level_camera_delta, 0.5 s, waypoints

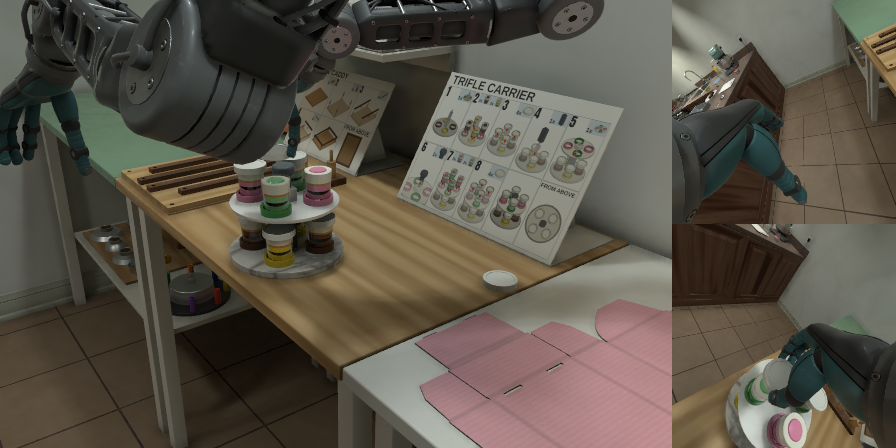R -107 326 1064, 0 100 0, -91 0 42, 50, tips 15 14 124, 25 78 125, 6 79 125, -11 43 56. L -371 269 832, 0 100 0, 87 0 -50, 96, tips 15 12 123, 21 -106 124, 4 -106 125, -13 -107 122. Base. Camera 551, 0 40 92, 100 1 0

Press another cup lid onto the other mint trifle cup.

R501543500500500500485t502527495i498486498m500487497r500500500 L500500500
